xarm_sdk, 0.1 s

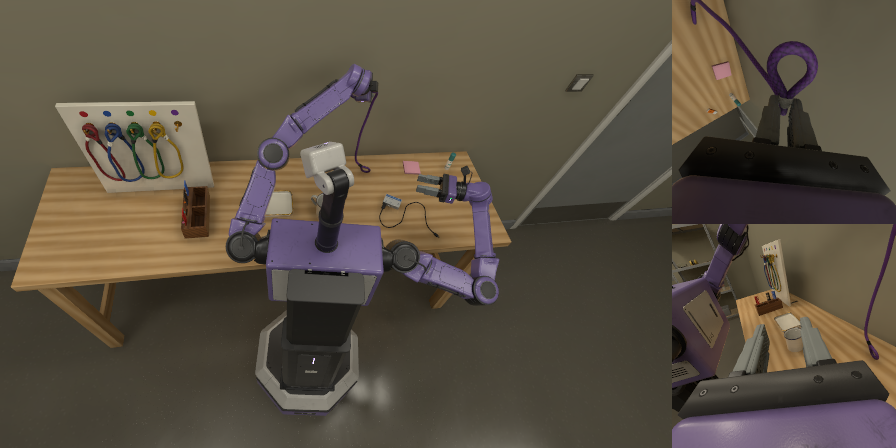R 354 -333 306, 20 98 -6, 98 -20 0, 42. L 619 -128 473, 68 -35 -64, 70 5 72, 16. Base. Camera -535 68 1283, 57 -8 -82, 1 -99 11
right.set_servo_cartesian([353.8, -333.1, 306.2, -178.4, -86.7, 76.9])
right.set_gripper_position(380)
left.set_servo_cartesian([619.3, -128.1, 473.0, 131.8, 15.9, 76.9])
left.set_gripper_position(140)
base.move(0.0, 0.0, 0.0)

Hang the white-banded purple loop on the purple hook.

left.set_servo_cartesian([631.6, -94.8, 551.2, 120.7, 8.4, 73.6])
left.set_gripper_position(0)
